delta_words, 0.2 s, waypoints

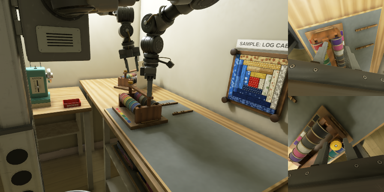R 35 231 773, 0 100 0, -6 0 -100, 36. L -55 171 995, 20 98 0, 98 -20 4, 42. Base. Camera 1206, 1 31 95, 100 -4 0

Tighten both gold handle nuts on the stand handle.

R right 0 ccw 28 L left 9 down 16 near 23 tipleft 9 B500500500
